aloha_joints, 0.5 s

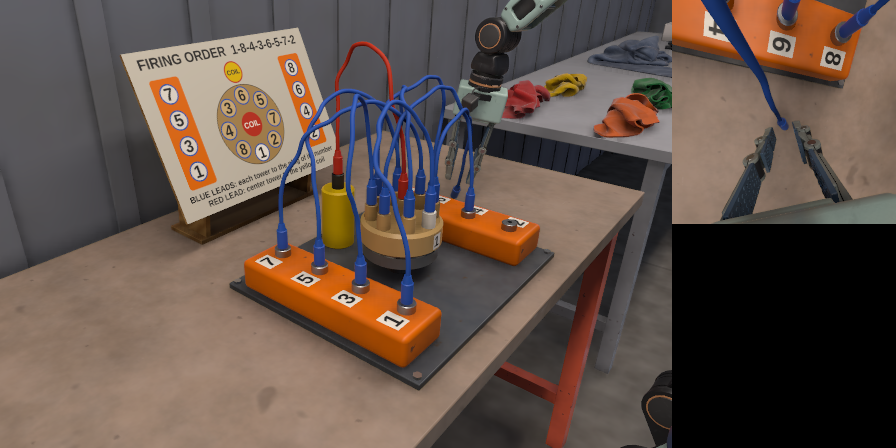R joints 8 44 7 90 -1 38 -119, 619 -15 877, 14 6 -99, 88 44 15, 32. Torso joints 364. Base. Camera 93 1004 1311, 58 -68 -45, -76 -65 0
[0.146, 0.774, 0.124, 1.572, -0.026, 0.661, -2.075, 0.23, 0.364, 0.000, 0.000, 0.000]

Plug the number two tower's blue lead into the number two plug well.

[0.175, 0.823, 0.149, 1.583, -0.022, 0.584, -2.112, 0.23, 0.364, 0.000, 0.000, 0.000]
